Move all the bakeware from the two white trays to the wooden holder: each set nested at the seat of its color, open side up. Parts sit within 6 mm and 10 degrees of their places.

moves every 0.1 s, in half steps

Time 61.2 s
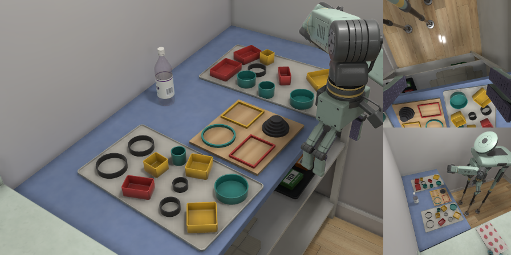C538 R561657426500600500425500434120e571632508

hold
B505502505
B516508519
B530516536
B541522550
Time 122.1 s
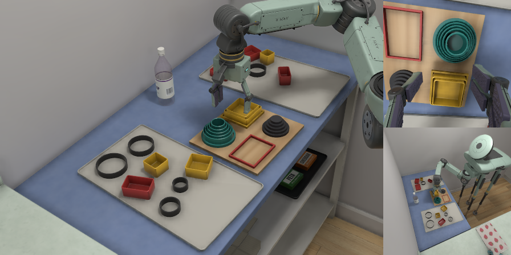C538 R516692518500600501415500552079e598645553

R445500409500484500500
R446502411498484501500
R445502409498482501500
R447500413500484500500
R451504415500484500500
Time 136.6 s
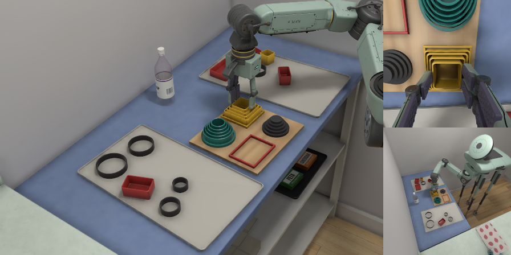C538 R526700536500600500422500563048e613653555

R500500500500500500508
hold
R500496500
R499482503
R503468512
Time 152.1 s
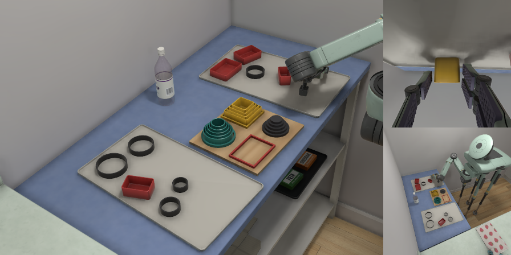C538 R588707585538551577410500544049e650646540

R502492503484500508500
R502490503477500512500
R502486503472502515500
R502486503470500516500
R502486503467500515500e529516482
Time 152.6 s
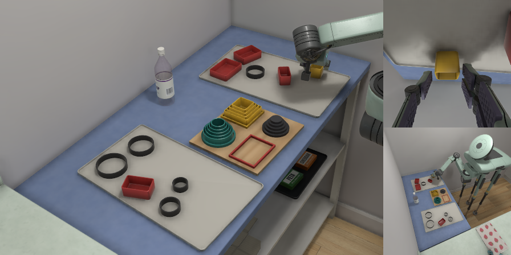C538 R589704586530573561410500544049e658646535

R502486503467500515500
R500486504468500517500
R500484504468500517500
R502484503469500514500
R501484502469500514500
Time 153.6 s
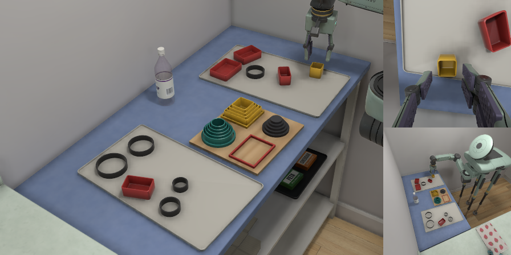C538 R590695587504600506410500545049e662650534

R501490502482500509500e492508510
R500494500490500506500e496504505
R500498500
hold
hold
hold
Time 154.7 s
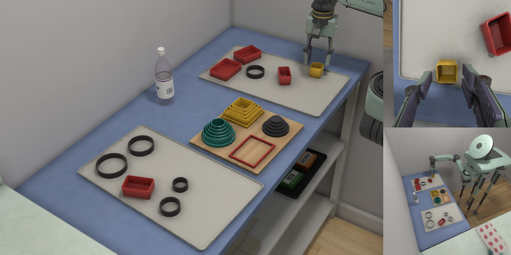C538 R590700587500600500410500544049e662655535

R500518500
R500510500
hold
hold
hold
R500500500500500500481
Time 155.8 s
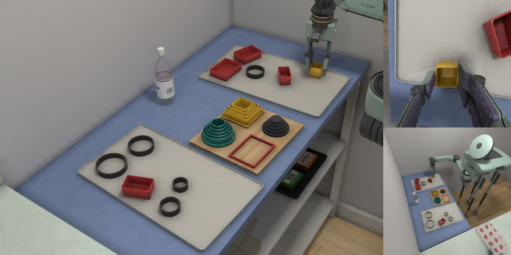C538 R590704587500600500410500543037e662656535

hold
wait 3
R500488500
R500470500
R487450489498502501500
R464438471498504501500
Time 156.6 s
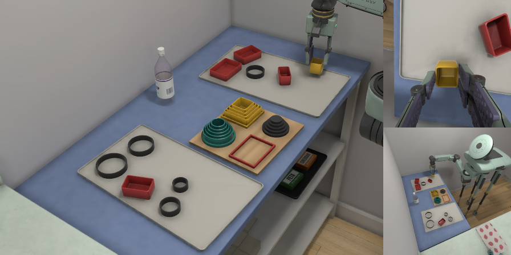C538 R589698586500600500410500544037e661653535

R441444452500506500500
R423464439500508500500
R418484433500508500500
R415492432500508500500
R413492429498510501500
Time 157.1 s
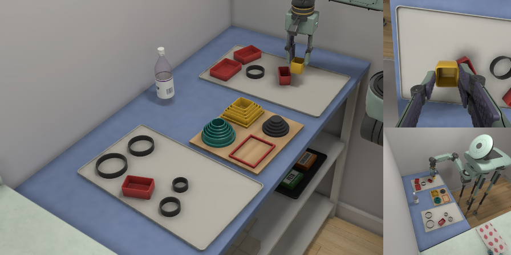C538 R571689572500600500413500549037e652645539

R412490427498510501500
R414490431498508501500
R414492431498508501500e435466516
R414492431500508500500e427484523
R414490431501510502500e420502530
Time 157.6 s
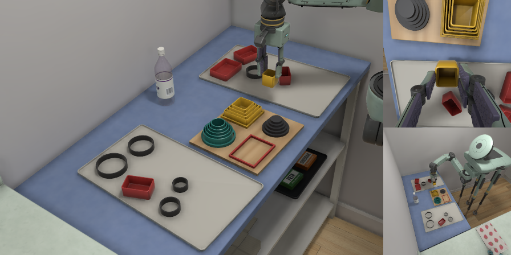C538 R545686551501600500418501557037e634637545

R416494434499508503500e418498523
R423498439498508501500e420492515
R442504453500506500500e436512518
R460510468501504502500e455524518
R479512485
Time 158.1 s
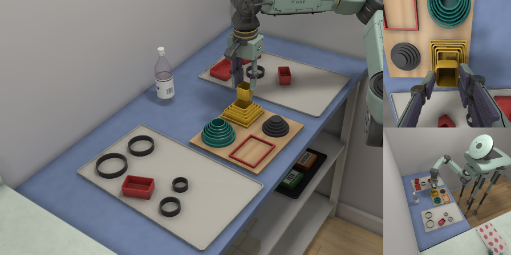C538 R527687536500600500422500562037e615639551

R494506494
hold
hold
hold
R500520500
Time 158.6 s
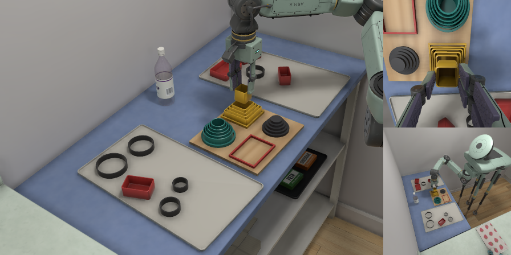C538 R526687536500600500422500562037e614640551

R500538500497502499500
R500544500
R500538500500500500500
R500528500
R500520500
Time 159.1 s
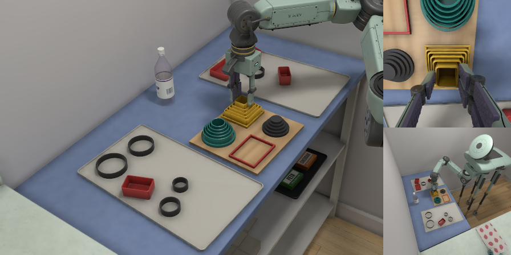C538 R526698536500600499422501563037e614644553

R500510500
hold
R500500500
hold
R500500500500500500540
R500500500500500500540
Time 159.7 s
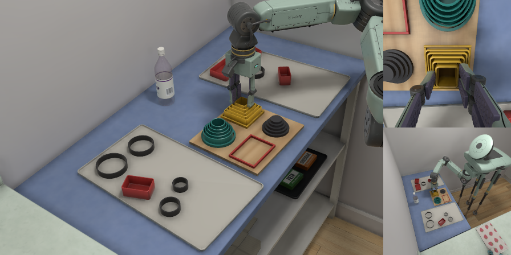C538 R526699536500600499422500563041e614645553

R500500500500500500540
R500500500500500500536
hold
hold
hold
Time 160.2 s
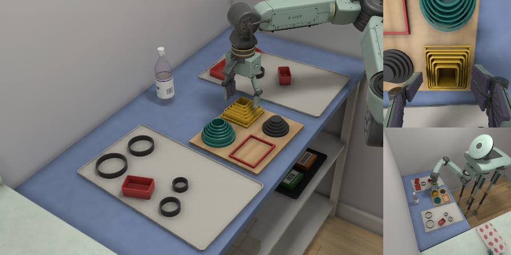C538 R526699536500600499422500563079e614645553

hold
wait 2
R500496500
R500480504
R498466515
R493468551
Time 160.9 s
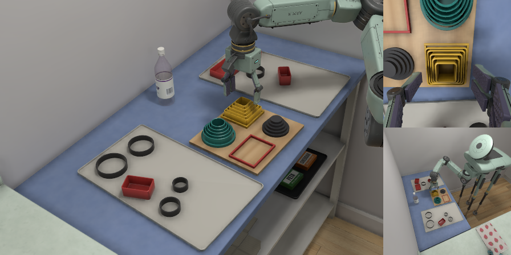C538 R526696536500600500422500563081e614643552

R487480587
R485494607
R483502611
R483508611503498501500
R484512613
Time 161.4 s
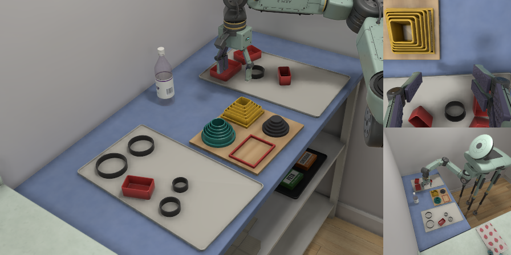C538 R522693565500600499422501563081e610646554

R484518610
R484520610
R483520604
R486518590
R489512567
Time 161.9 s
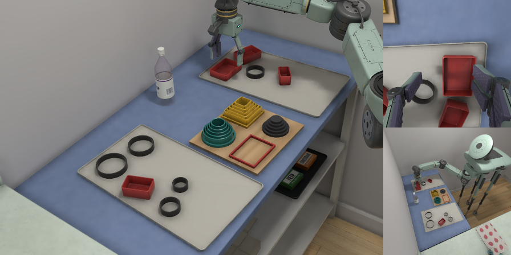C538 R518697592500600499422501562081e598651555

R493508542
R495504519
hold
hold
R500500500
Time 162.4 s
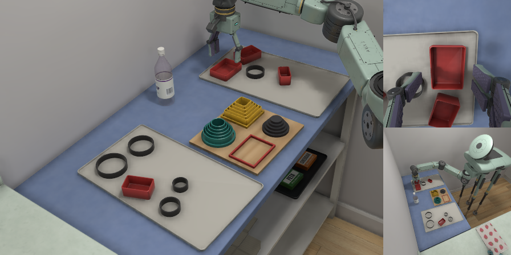C538 R517698598500600500422500562081e595652555

R500502500
R500514500
R498526501
R498536501
R498538501
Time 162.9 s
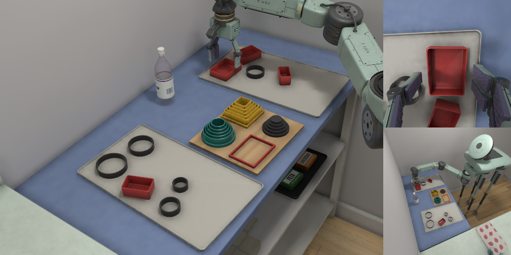C538 R517703598500600500422500562080e595655555

R501530502
R500520500
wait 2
R500500500
hold
R500500500500500500480
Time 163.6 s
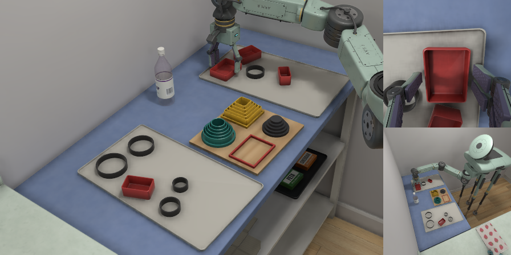C538 R517708598500600500422500562081e596657556

hold
hold
hold
hold
hold
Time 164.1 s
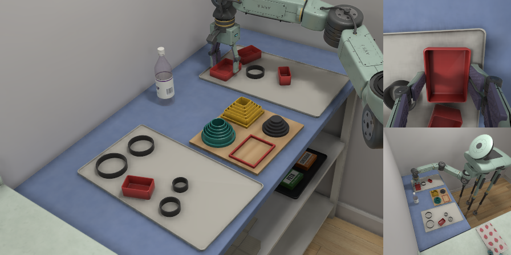C538 R517708598500600500422500562068e596657556

hold
hold
R500500500500500500504
hold
R500498500
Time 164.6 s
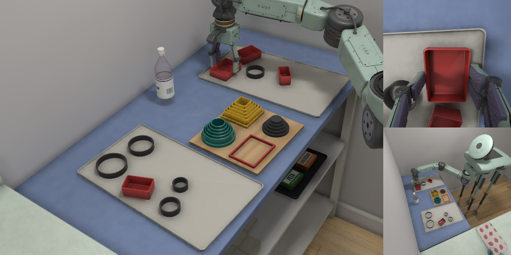C538 R517708598500600500422500562068e596657556

R500482500
R501462495
R503442470
R507436442
R510448419
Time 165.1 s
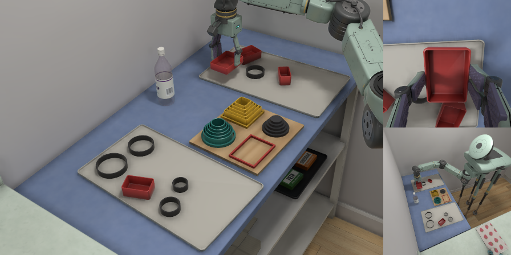C538 R518696590500600501422499562068e599651555

R512464404
R512476397
R511478395
R511482391
R513488394
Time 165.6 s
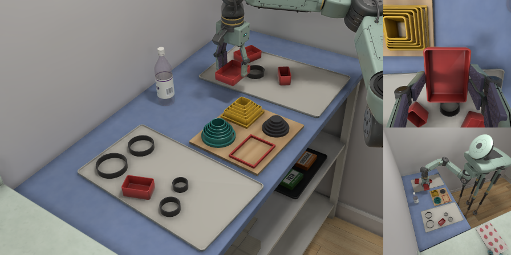C538 R521690561500600501422499562068e609645553

R514492391
R513496390
R512500392
R512500392
R512500392
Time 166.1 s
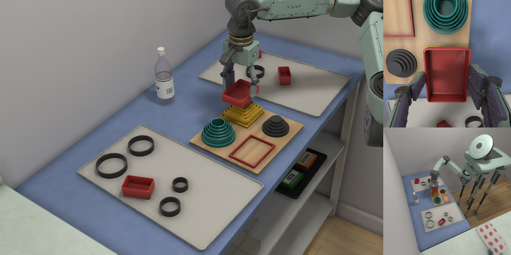C538 R524689532500600501422499562068e612640551

R511500391
R511500391e474496499
R512500392497502499500e464510506
R511504391e457504502
R509512399e456492496
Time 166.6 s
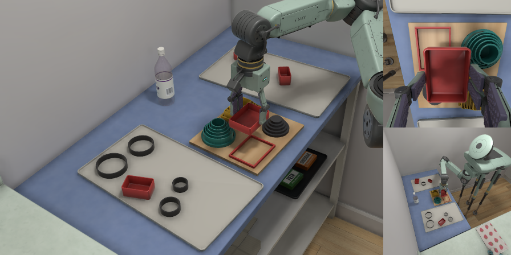C538 R528690503500600501422500563068e605639551

R508536428e455522506
R504554460e465546516
R501552483e482538513
R500538493
R499518498
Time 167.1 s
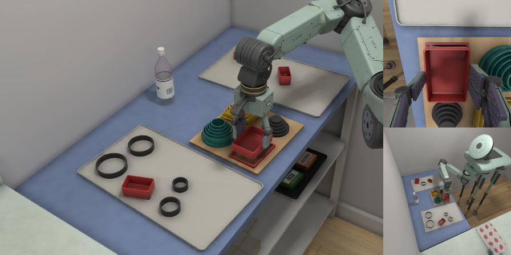C538 R529701495500600500422500563068e597645553

hold
hold
hold
R501512502
R503522501
R503524501500498500500
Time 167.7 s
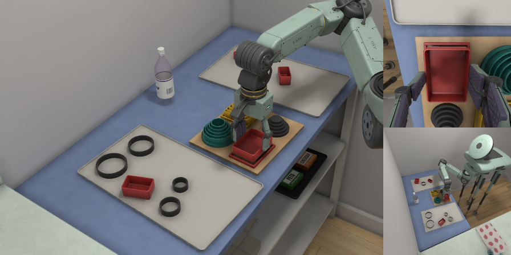C538 R529704495500600500422500563068e598646553

R500518500
R498510501
R500502500
hold
hold
R500500500500500500510
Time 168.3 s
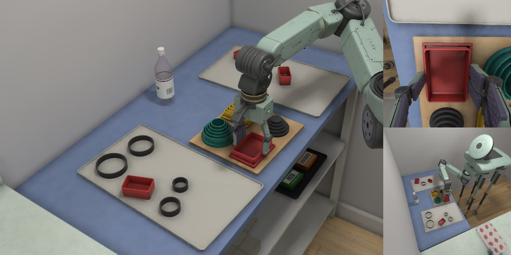C538 R529706495500600500422500562068e597647554

R500500500500500500509
hold
hold
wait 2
R500498500
R500482500
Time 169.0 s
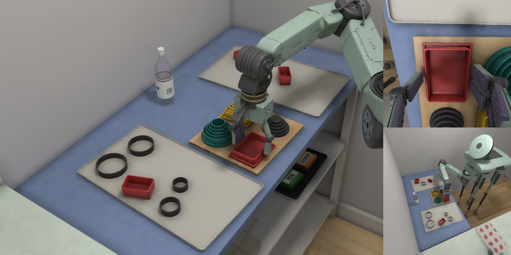C538 R529706495500600500422500562077e597647554

R500462504501502502500
R502444527501504502500
R504436553500506500500
R505454581499508498500
R506478599500508500500
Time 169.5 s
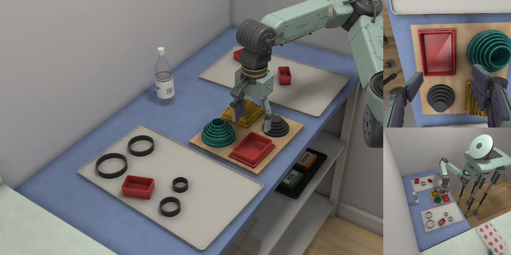C538 R530693505499600500425500566077e606645553

R507494608502506499500
R507500605502506499500
R507502605502508499500
R507502608502508499500e539500495
R506500606500506500500e533482489
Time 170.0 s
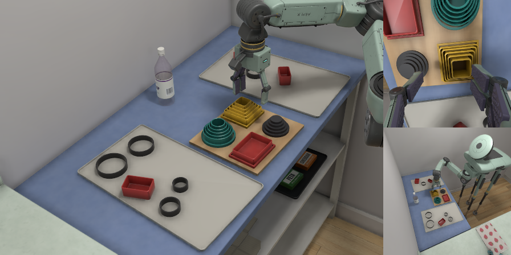C538 R532692535500600500429500571077e618649553

R507500608501506502500e525488492
R507500608503508501500e515504498
R506502606503508501500
R506506606502508499500
R506506606502506499500
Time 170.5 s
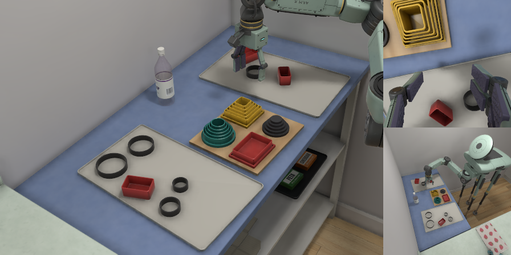C538 R534692564500600499434500576077e621649553

R506508606503506501500
R506510606503508501500
R507510608503508501500
R506510606503506501500
R506510606502506499500
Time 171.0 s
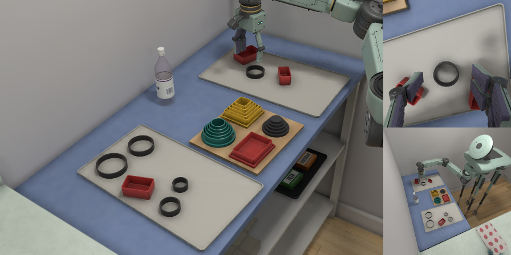C538 R536694594500600499440500580077e615652555

R503508606502508499500
R503508598503508501500
R503508582
R501506560503504501500
R499504540
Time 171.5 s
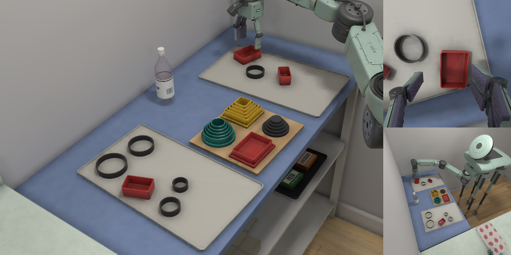C538 R538696617499600499444501583077e601654556

R497504518
hold
R498500501
hold
R500502500502500499492
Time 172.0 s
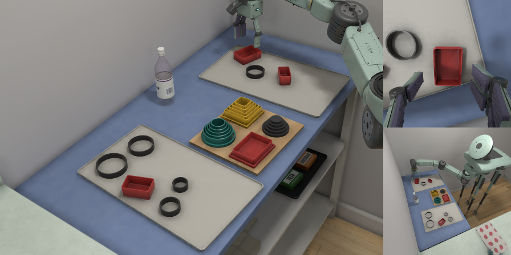C538 R537697620500600500444500583077e598654555

R498514501
R496528500
R496536500
R498536501
R498530501
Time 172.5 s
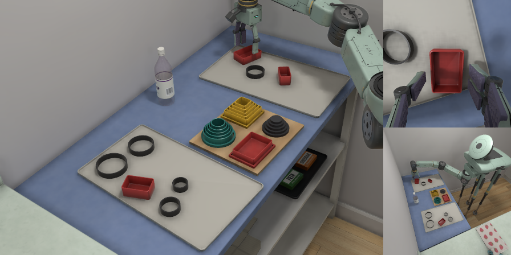C538 R537704620500600501444500583069e599657556

R500522500
R500510500
hold
hold
R500500500500500500481
hold
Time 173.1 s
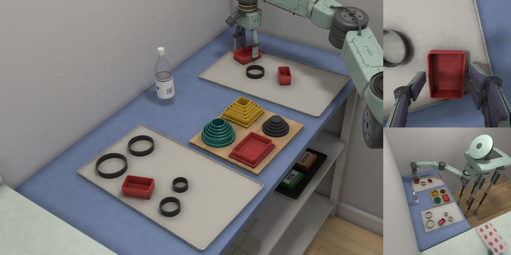C538 R537707620500600501444500583069e600659557

hold
hold
hold
hold
hold
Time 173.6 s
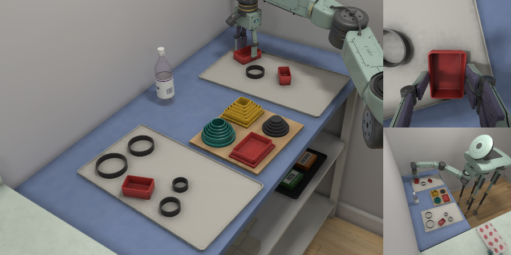C538 R537707620500600501444500583057e600659557

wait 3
R500496500
R500478500
R499460494
R495446465500498500500
R496442435499496498500
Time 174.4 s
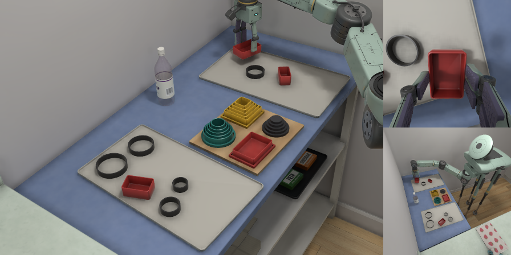C538 R536698615500600501444499583057e601655556

R496454412499494498500
R495472395498492501500
R494484389498492501500
R494486389497494499500
R492486390497494499500
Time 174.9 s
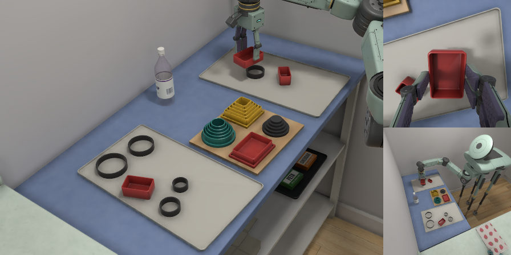C538 R534691587500600502438499579057e616650554

R492486390496492500500
R493486388497492499500
R492486386497492499500
R492488386498492501500
R493492388498492501500
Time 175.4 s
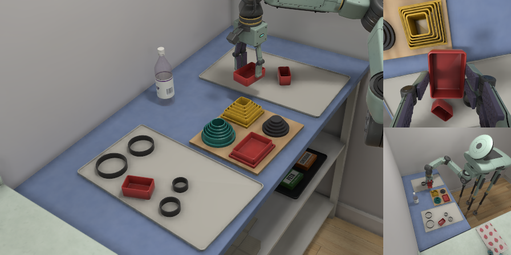C538 R532687556500600501433499574057e621646552

R493496392497494499500
R492500390497494499500
R491500389497492499500
R492500386497492499500
R492500386498492501500
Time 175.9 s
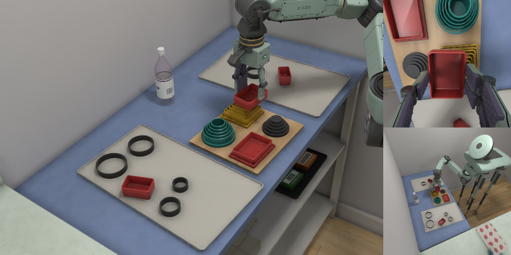C538 R531687529500600501428500570057e617642551

R493500388498492501500
R494500389497494499500
R492504390497494499500
R492516405498492501500e436510506
R493528422498494501500e437530512
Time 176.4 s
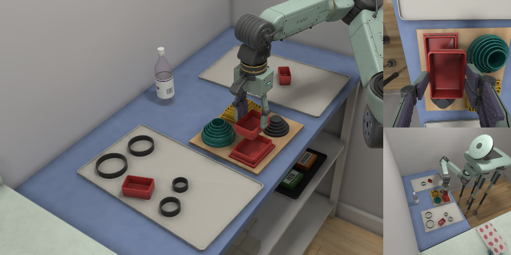C538 R529690498500600501423500564057e603638550

R496534458498496501500e460526508
R499532487
R502520499
hold
hold
hold
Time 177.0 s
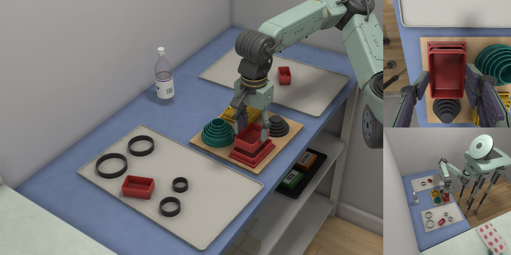C538 R529695495500600500423500563057e598642552

R500514500499498498500
R502528499
R502532499
R500526500
R500520500
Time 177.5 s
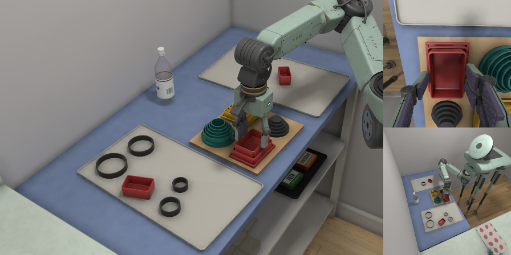C538 R529701495501600500422501562057e598645553

R500516500
R500508500
hold
hold
R500500500500500500510
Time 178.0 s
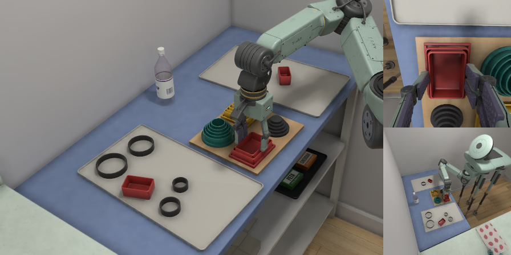C538 R529704495500600500422501563057e598645553

R500500500500500500509
hold
hold
hold
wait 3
R500490500
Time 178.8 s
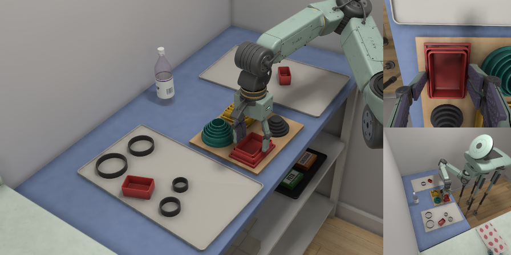C538 R529704495500600500422501562066e598645553

R500472500501502502500
R484458493503512501500
R457454484502526499500e456464482
R434464472500534500500e425488484
R424484467500536500500e411498481
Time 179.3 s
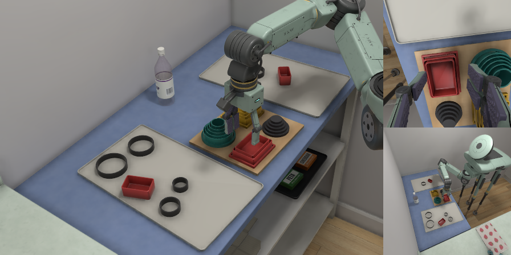C538 R521694491500600501433500575066e589640550

R417498466500536500500e408506479
R414502466501536502500e405514473
R417504466501536502500e416506469
R418506465499536503500
R416504464499536503500
